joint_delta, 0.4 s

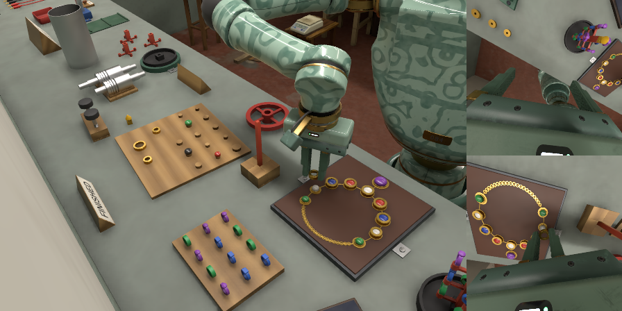R joints 102 42 -95 115 122 -104 98, 447 -163 931, 0 -1 -100, 14 -99 1, 19. L joints 120 51 -90 108 152 -127 104, 457 242 1087, 0 0 -100, 0 -100 0, 110. Torso joints 275. Base. Camera 944 49 1450, -58 -47 -66, -57 82 -8

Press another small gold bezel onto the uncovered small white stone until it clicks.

R471497495503457523503481
